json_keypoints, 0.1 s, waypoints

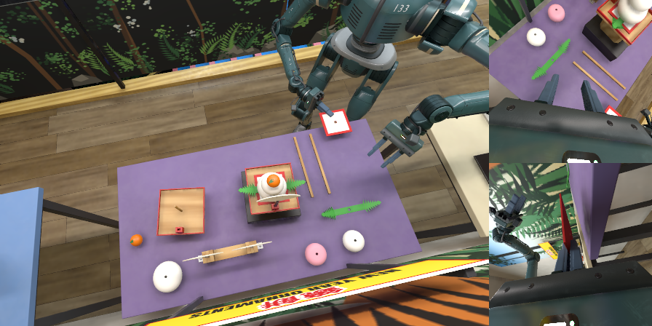R 350 37 42, 25 97 -1, -1 -1 -100, 2. L 532 253 219, 56 -15 -82, -26 -97 0, 44. Base. Camera 1025 85 1020, -28 -22 -94, -56 83 -3
{"right": {"points": [319.2, -78.6, 43.8, 349.7, 37.6, 53.5, 349.6, 37.3, 31.0]}, "left": {"points": [465.3, 271.2, 317.3, 524.0, 222.1, 219.4, 540.4, 284.0, 219.2]}, "base": [0.0, 0.0, 0.000]}

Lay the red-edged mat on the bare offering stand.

{"right": {"points": [340.8, -102.2, 58.2, 366.3, 15.1, 70.3, 366.4, 15.1, 46.1]}, "left": {"points": [465.3, 271.6, 316.5, 524.0, 223.0, 218.5, 540.3, 284.9, 218.4]}, "base": [-0.1, 0.2, 0.000]}
